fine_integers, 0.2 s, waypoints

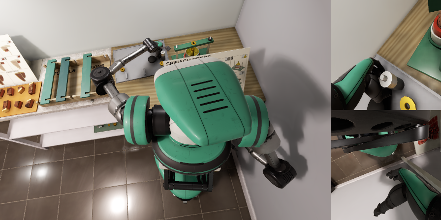R 37 -255 725, -67 -58 -45, 40 23 -89, 96, tips 15 -12 123, 21 106 124, 4 106 125, -13 107 122, -28 104 102. L 625 185 865, 0 1 -100, -98 18 0, 9, tips 17 -30 106, 18 -63 108, 6 -44 68, -10 -41 61, -21 -40 55. Base. Camera -177 43 1778, 39 9 -91, 4 -100 -8
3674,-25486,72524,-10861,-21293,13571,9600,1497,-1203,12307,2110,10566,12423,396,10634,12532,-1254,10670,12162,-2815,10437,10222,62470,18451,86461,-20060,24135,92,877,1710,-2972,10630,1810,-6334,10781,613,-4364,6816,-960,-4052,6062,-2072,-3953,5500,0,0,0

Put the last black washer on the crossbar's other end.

3668,-25503,72529,-10862,-21295,13569,9600,1492,-1201,12307,2112,10562,12425,393,10631,12533,-1256,10666,12164,-2816,10434,10224,62513,18361,88925,-20030,24124,112,0,1726,-3186,10435,1906,-5751,10549,613,-4365,6601,-963,-4056,5835,-2066,-3953,5348,2,5,2
